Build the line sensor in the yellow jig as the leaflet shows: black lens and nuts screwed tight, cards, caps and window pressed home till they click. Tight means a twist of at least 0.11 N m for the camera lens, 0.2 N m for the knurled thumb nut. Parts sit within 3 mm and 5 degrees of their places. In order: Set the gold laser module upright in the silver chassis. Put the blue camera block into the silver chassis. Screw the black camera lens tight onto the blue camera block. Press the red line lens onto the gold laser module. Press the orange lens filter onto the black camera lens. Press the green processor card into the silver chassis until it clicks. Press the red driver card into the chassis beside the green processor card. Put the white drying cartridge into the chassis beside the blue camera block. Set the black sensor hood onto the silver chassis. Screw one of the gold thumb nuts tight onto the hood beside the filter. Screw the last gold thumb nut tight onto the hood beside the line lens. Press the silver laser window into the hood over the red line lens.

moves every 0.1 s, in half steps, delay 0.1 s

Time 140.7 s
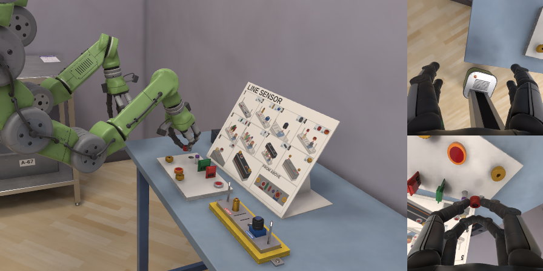C522 R499629544530588536423500564015t519485646i518516646m482507646r482496646e433607469 L437626588521598496556485419126t518574647i518426647m482426647r482574647e377598538

R546484404500506500500t500517492i500475488m500477487r500524486
R548486403498506501500t500519491i500472486m500474485r500527484
R548484403498508501500t500522489i500469483m500471482r500529481
R547486401500510500500t500524488i500466481m500469479r500532478
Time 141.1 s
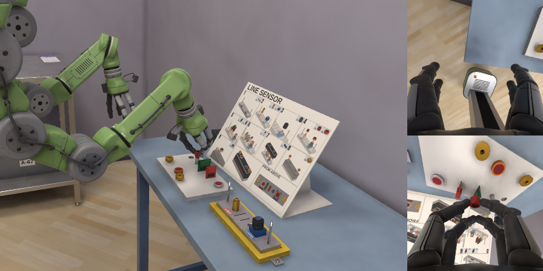C522 R508626526531588535426500567014t519485646i518515646m482507646r482497646e435608463 L437626588521598496556485419126t518574647i518426647m482426647r482574647e377598538

R547484401500508500500
R546486404498508501500
R546486404497508499500t500521490i500469484m500472483r500528482
R546486404499508498500t500517492i500474487m500476486r500524485
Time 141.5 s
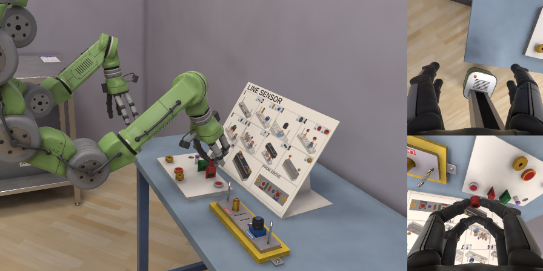C522 R519623505533588533430499571014t519486646i518515646m482506645r482497646e439608455 L437626588521598496556485419126t518574647i518426647m482426647r482574647e377598538

R544488405500508500500t500511495i500482492m500484492r500517491
R544496408500508500500t500510496i500484494m500486494r500515493
R540514421499506498500m500486493r500515492
R531530438499506498500m500485493
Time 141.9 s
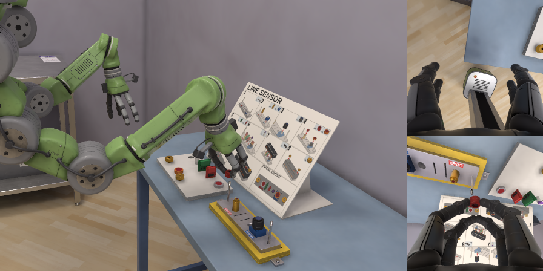C522 R529621485535588532434499575015t519485646i518515646m482507646r482496646e444606447 L437626588521598496556485419126t518574647i518426647m482426647r482574647e377598538

R514540464
R502540487500504500500
R498526497
R498508501
